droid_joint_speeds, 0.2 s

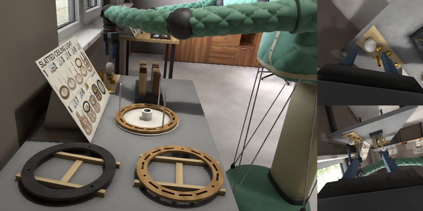R joints 51 81 -61 94 -30 66 91, 702 -524 972, 15 89 -42, -99 17 1, 66. L joints 80 -6 -85 51 78 -89 89, 911 -252 889, -1 1 -100, -54 84 1, 67. Torso joints 667. Camera 791 1214 1259, -10 -91 -41, -99 8 8

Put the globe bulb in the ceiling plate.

[0.00, 0.00, 0.00, 0.00, 0.00, 0.00, 0.00, 0.40, -0.03, 0.00, -0.01, -0.01, -0.02, 0.03, -0.01, 0.39, -0.001]
